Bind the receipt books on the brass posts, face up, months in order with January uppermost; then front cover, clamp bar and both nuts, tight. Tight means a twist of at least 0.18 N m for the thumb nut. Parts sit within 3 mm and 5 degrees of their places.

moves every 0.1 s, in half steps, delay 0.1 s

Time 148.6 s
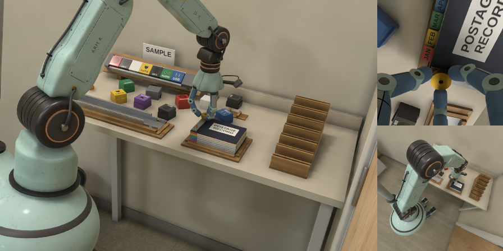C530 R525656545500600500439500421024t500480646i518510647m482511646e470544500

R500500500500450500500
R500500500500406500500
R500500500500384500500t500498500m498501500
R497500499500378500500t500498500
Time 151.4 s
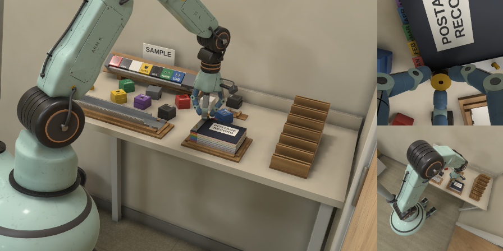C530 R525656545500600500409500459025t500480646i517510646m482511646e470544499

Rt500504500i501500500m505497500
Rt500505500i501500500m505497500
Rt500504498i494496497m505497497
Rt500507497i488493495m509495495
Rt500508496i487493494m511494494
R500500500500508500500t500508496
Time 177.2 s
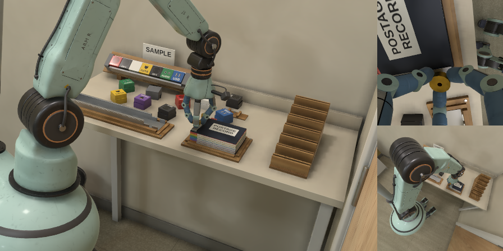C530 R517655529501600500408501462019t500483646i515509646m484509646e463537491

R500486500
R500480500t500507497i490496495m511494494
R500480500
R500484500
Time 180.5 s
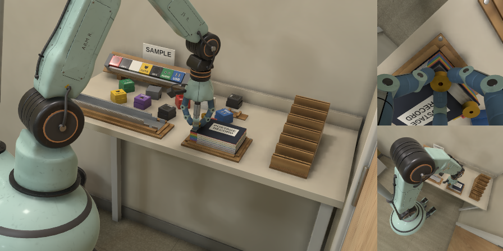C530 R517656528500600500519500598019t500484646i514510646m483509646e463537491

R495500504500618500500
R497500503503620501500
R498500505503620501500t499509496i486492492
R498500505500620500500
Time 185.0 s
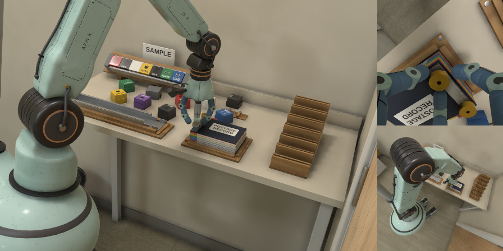C530 R517656529500600500492500600033t500476646i521513647m479512647e463537491

R500500500498380501500
R500500500498380501500
R501500502500378500500
R501500502500380500500m501499499
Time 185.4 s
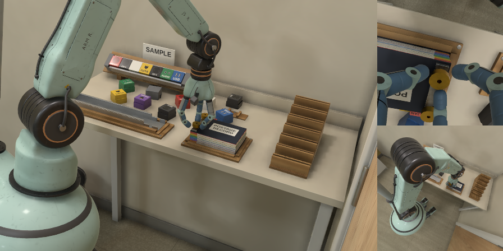C530 R517656529500600500417500556033t500476646i521513647m479512647e463538491

R500500500500378500500t500503499i495497498m506497498
R498502501500390500500t500504500i496497500m504497500
R500502500500430500500
R500500500t500503501i497498501m503498501
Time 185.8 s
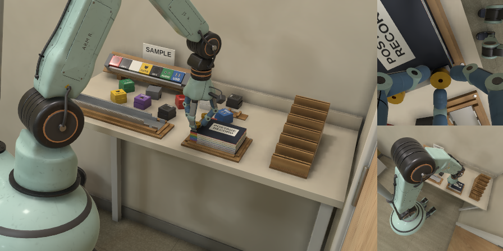C530 R517656529500600500404500473026t500478646i518511646m483510646e463538491

Rt500504500i501500500m504498500
Rt500504500i501500500m505498500
Rt500502499i496497498m503499498
Rt500505497i490495496m507496495
Rt500507496i489494495m509494494
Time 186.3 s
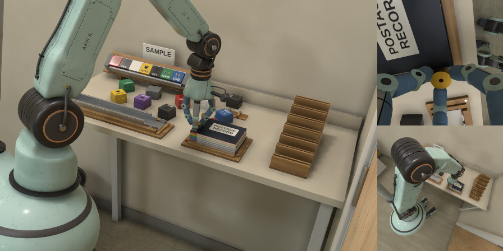C530 R517656529500600500407500462021t500481647i518510647m485509647e463538491

R500500500500508500500t500508497i489494495m510494495
R500500500500548500500
R500498500500594500500
R499498498500616500500t500508496i488494495m510494495
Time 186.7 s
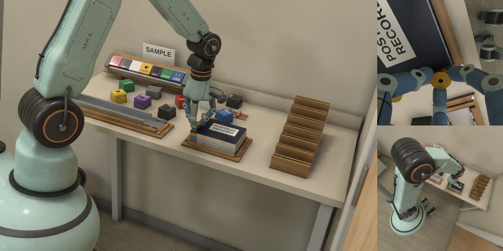C530 R517656529500600500401500486020t500482646i517509646m486508646e463538491

R499500498500618500500t500510496i487493494m512493494
R499500498500622500500t500511495i486492493m513493493
R499500498500622500500t500512494m515493492
R497500499500618500500
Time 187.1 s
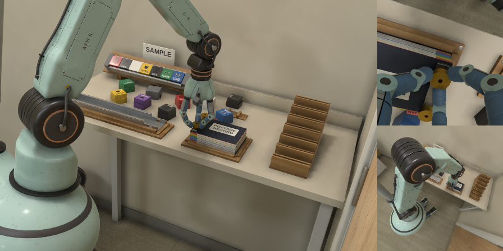C530 R517656529500600500427500569019t500482646i516509646m485507646e463538491

R497500499500620500500
R496500499500620500500
R496500499501622502500
R494498500503620501500
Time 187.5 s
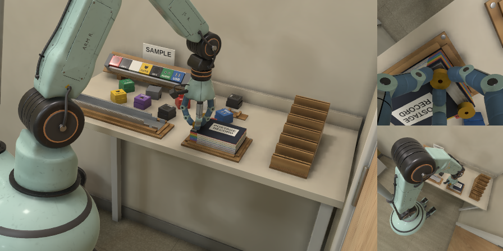C530 R517656529500600499508501600019t500482646i516509646m485507646e463538491

R494498500502620499500
R494500502500620500500
R495500504501620502500
R495498504501622502500
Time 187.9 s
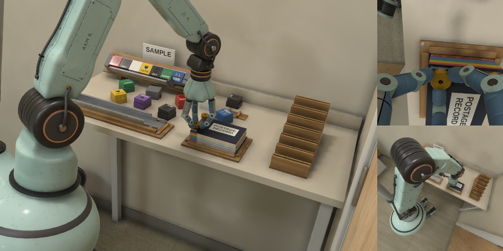C530 R517656529500600500583500556019t500483646i515510646m485507646e463537491

R495498504500620500500
R497500503500620500500t500510496i487490493m515492492
R498500505502620499500
R498498505502620499500i487489492m516491491
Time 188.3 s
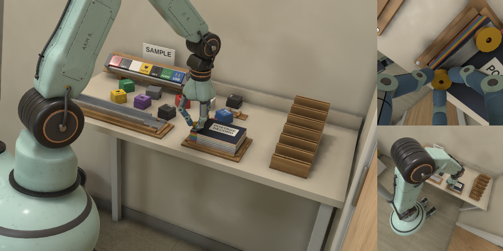C530 R517656529500600499595500469019t500483646i516510646m485508646e463538491

R499498504502618499500
R499500504503622501500
R499500504503620501500
R501500504500620500500
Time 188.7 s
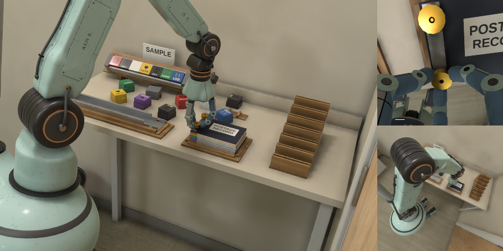C530 R517656529500600500536500407019t500483646i517510647m486508646e463537491

R501500504500620500500
R501500502500620500500t499510495i485490492m514491492
R501498502500614500500
R501500502500572500500
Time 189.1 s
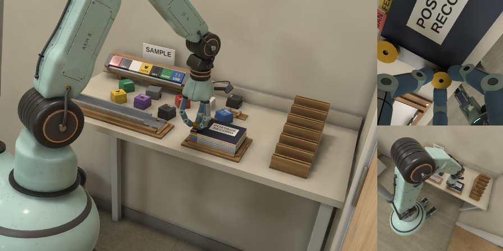C530 R517656529500600500450500413019t500483646i517509647m486508646e463538491

hold
hold
Rt499510495i484492492m512491493
Rt500508496i488494494m509493495
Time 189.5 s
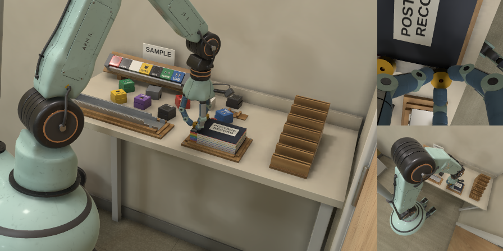C530 R517656529500600500433500426019t500483646i517509647m486508646e463538491

Rt500503499i496498498m503498498
Rt500499500i501500500m499501500
Rt500498500i502501500m498501500
Rm499501500
Ri501500500
R500500500500492500500t500496500i503501500m496503500
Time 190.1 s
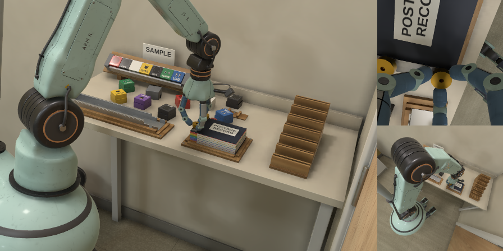C530 R517656529500600500433500426024t500480646i519511647m484509646e463538491

R500498500500452500500i503502500m495503500
R500498500500406500500t500496500i502501500
R500500500500384500500
R499500498500380500500
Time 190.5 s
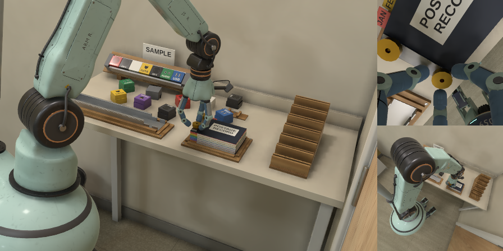C530 R517656529500600500474500404032t500476646i522512647m480512646e463538491

R499500498500380500500
R500500500500380500500
R498500501500378500500
R498500501500380500500
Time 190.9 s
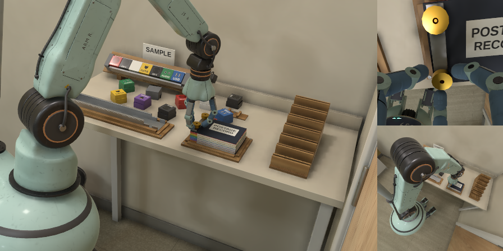C530 R517656529500600500559500419033t500476646i522512647m479512646e463538491

R499500498500378500500
R501500497500380500500
R502500499500380500500
R500500500499382498500
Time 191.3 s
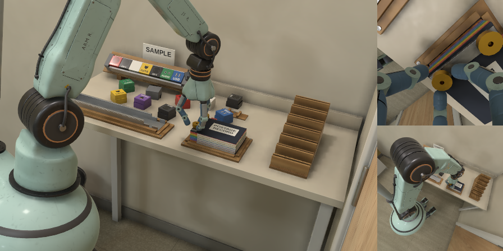C530 R517656529500600500600500497033t500476646i522512647m479512646e463537491

R500500500499380498500
R500500500498382501500
R502500499498380501500
R502500499500380500500
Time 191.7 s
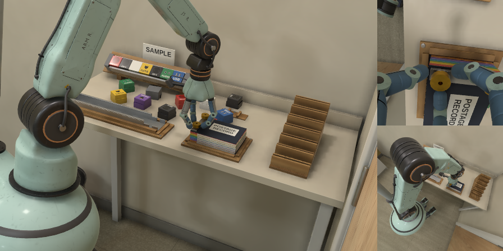C530 R517656529500600500565500576033t500476646i522512647m479512646e463537491

R500500500500380500500
R500500500500380500500
R500500500499380498500
R502500499499380498500
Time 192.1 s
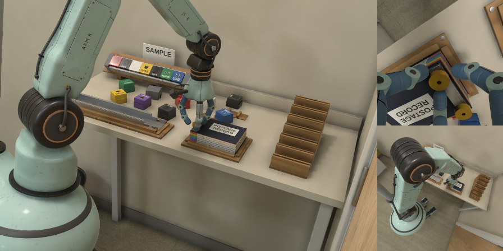C530 R517656529500600500482500598033t500476646i522512647m479512646e463537491

R500500500498380501500
R501500502498380501500
R501500502500380500500
R500500500500380500500i499500499
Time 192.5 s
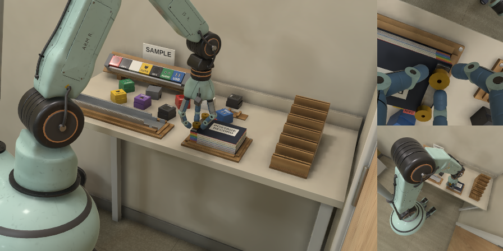C530 R517656529500600500411500546033t500476646i522512647m479512646e463538491

R500500500499380498500t500503499i494497498m504497498
R501500502499388498500t500504500i495498500m503498500
R498500501500430500500m503498501
Rt500503501i501501501m502499501
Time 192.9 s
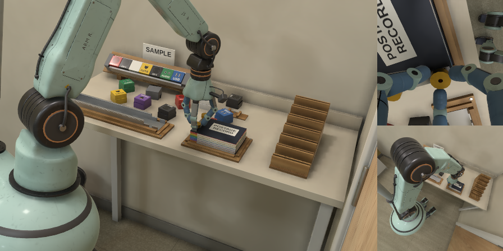C530 R517656529500600500406500466026t500479646i518511646m482510646e463538491

Rt500504501m504498501
R502500499500500500500t500499500m504498500
Rm505497500
R500502500t500503499i497498499m503498499
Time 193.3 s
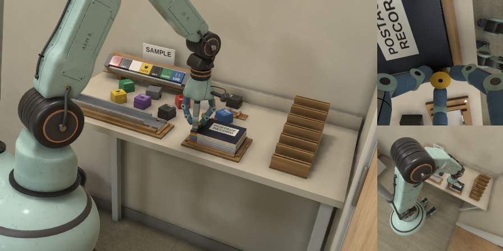C530 R517656529500600500408500462024t500480647i519511647m484509647e463537491

Rt500508498i493496497m507496496
Rt500510497i489494495m510494494
R500500500t500508497i492495496m509495495
R500500500500508500500t500508497i491494496m510494495
R500500500500550500500t500509496i491493495m510493494
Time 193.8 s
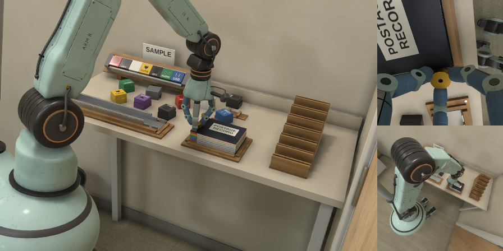C530 R517656529500600500407500463020t500482646i517510646m486509647e463538491

R500500500500594500500
R499500498500616500500i489494495m510492494
R499500498500620500500t500511495i488494494m511491493
R499500498500622500500t500512494i486494493m513491492
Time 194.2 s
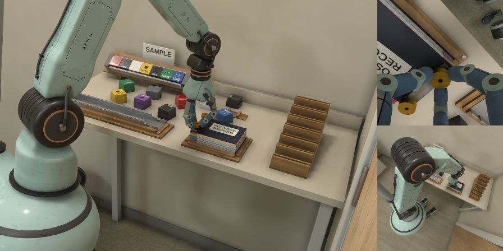C530 R517656529500600500405500530020t500482646i517509646m486509646e463538491

R499500498501620502500t500513494i486493493m514490492
R497500497503620501500
R497500497500620500500
R496500499500620500500
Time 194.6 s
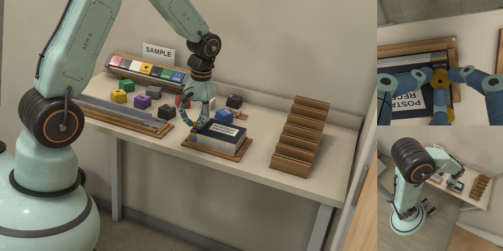C530 R517656529500600500464500593019t500482646i515510646m486508647e463538491

R496500499501620502500
R496500499501620502500
R496500499501620502500i489492494
R494500502500620500500
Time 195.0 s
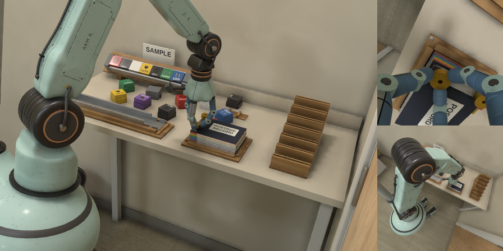C530 R517656529500600500551500586019t500482646i515511646m485508647e463538491

R494500502500620500500
R494500502502620499500
R497500503502622499500
R497500503503620501500
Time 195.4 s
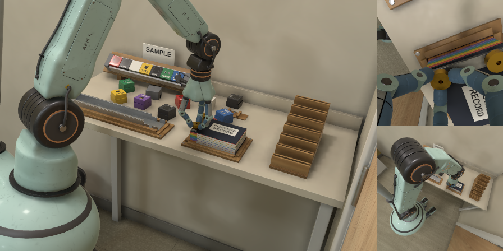C530 R517656529500600500599500514019t500483646i515511646m485509647e463537491

R497500503503620501500
R498500505500620500500
R498500505500618500500
R499500504502622499500i488490493
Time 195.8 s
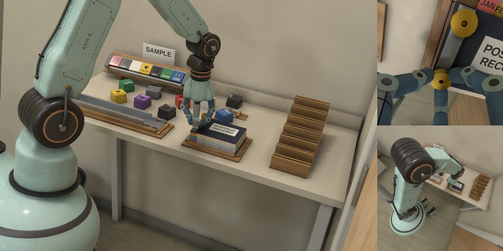C530 R517656529500600499573500431019t500484646i516512646m486510647e463538491

R499500504502620499500
R499500504502620499500
R501500502502620499500
R501500502500620500500
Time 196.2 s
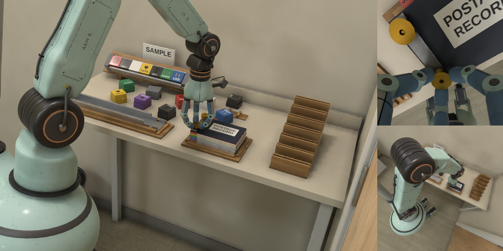C530 R517656529500600500492500400019t500484646i516511646m487510647e463538491

R501500502501614502500
R501500502502570499500t499511495i486492493
hold
Rt499510495i488494494m511489493
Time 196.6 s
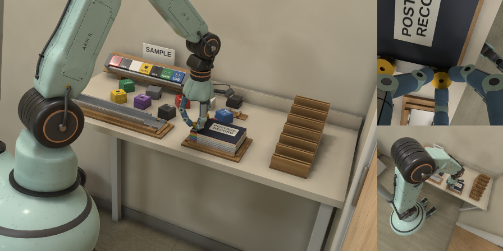C530 R517656529500600500433501426019t500483646i517510646m487510646e463538491

Rt500508496i491495496m508490494
Rt500506497i493496497m506493496
Rt500502499i498498499m503498499
Rt500499500i501500500m500501500
Rt500498500i502501500m498501500
hold
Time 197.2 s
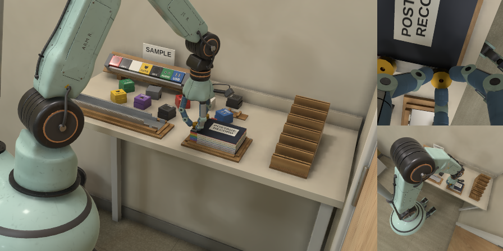C530 R517656529501600500433501426023t500481646i518511647m486511647e463537491

hold
R500500500500492500500t500496500i503502500m495503500
R500500500498450501500t500496500i503502500m495502500
R500498500498406501500i503501500
R500498500500386500500t500498500i500499500m497500500
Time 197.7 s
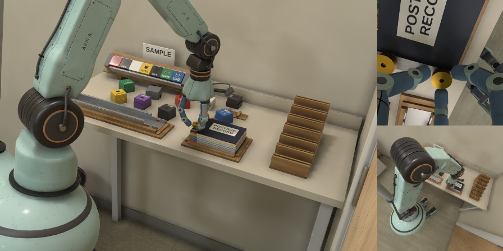C530 R517656529500600500446500416030t500477646i521513646m482512647e463538491

R500500500500380500500
R499500498500380500500
R500500500500380500500
R500500500500380500500
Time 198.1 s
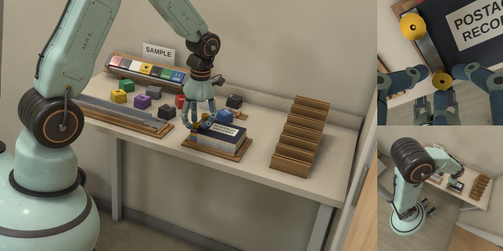C530 R517656529500600500530500404033t500476646i521512646m479512647e463537491

R497500499498382501500
R499500498498380501500
R500500500500380500500
R500500500500382500500
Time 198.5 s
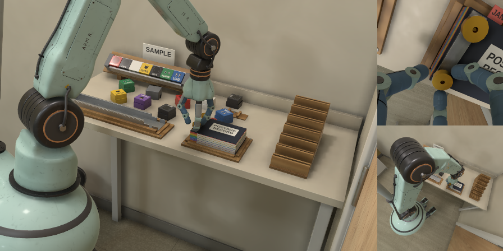C530 R516656529500600500593500464033t500476646i521512646m479512647e463538491

R499500498500380500500
R502500499500380500500
R502500499500380500500
R500500500500378500500
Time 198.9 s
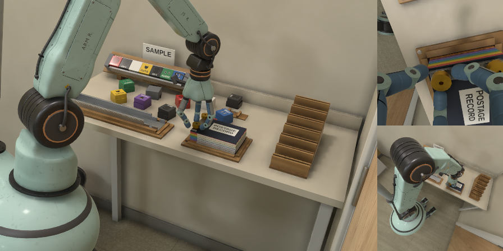C530 R517656529500600500587500549033t500476646i521512646m479512647e463537491

R500500500500380500500
R502500499499378498500
R502500499497382499500
R500500500498380501500
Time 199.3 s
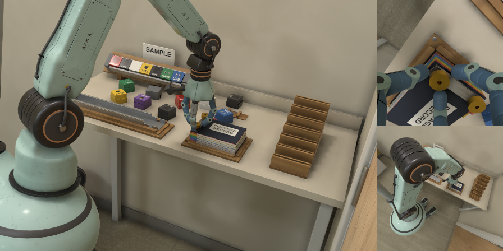C530 R517656529500600500515500599033t500476646i521512646m479512647e463537491

R501500502500382500500
R501500502500378500500
R500500500500380500500
R500500500500382500500
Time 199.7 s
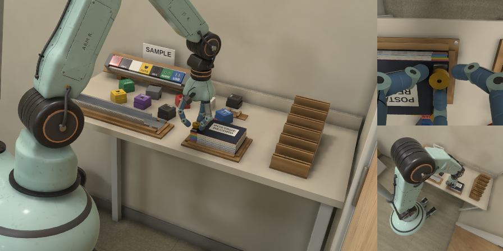C530 R517656529500600500432500573033t500476646i521512646m479512647e463538491

R500500500499382498500m501500500
R501500502499380498500t500503499i495497498m505497498
R501502502500386500500t500504500i496498500m504497500
R500502500500428500500m504498500
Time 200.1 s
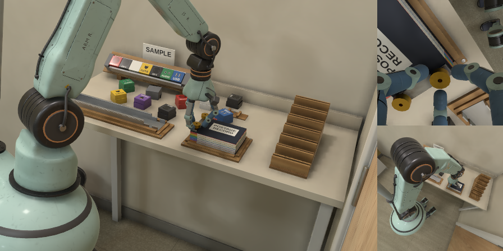C530 R517656529500600500400500493031t500476646i520512646m480512646e463538491

R500500500500476500500t500503501i502501501m503498501
Rt500504500m504498500
Rt500505500m504497500
Rt500500499m505497500
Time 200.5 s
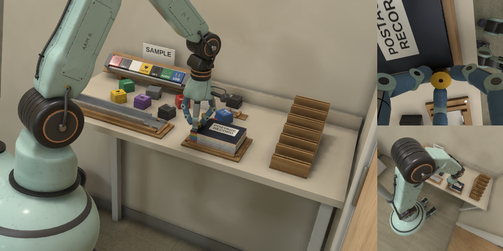C530 R517656529500600500408500462024t500480647i519512647m484509647e463538491

Rt500503499i496497499m504498498
Rt500507497i490494496m509495495
R499500498500508500500t500510496i489493495m510494494
R499500498500550500500t500507497i492496496m508495495
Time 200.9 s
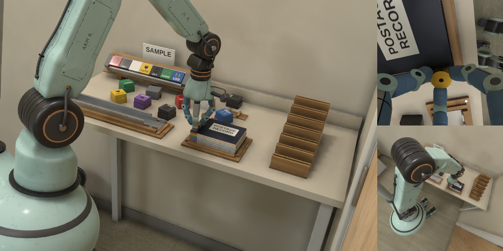C530 R517656529500600500407500463020t500482646i518510646m487508647e463538491

R499500498500594500500t500508497i491495496m509494495
R499500498500616500500t500510496i490495495m511494494
R499500498500622500500t500511495i489494494m512493493
R499500498500620500500t500512494i487493494m514493492
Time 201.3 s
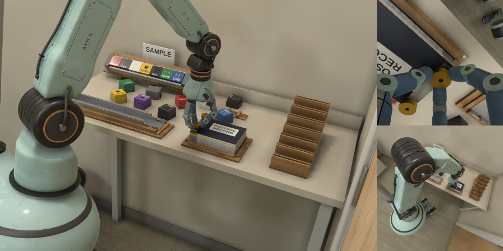C530 R517656529500600500405500531020t500482646i517510646m486507646e463538491

R497500499501618502500i488493494
R497500497501618502500
R495500498500620500500
R494498500500620500500
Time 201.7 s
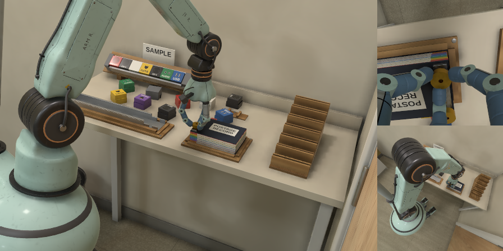C530 R517657529500600500464500593019t500482646i516510645m486507646e463538491

R494498500501620502500
R494500502501620502500t500511495i490492494m516493491
R494500502500620500500
R494498502502620499500
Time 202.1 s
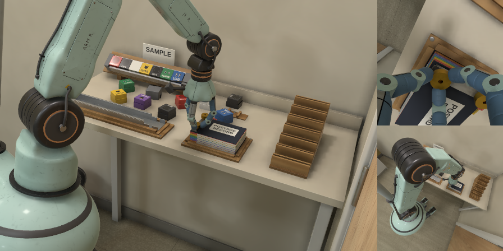C530 R517657529500600499551501586019t500482646i516510645m485507646e463538491

R495498504503618501500i491491495
R495500504503620501500
R496500506500622500500
R496498506500620500500
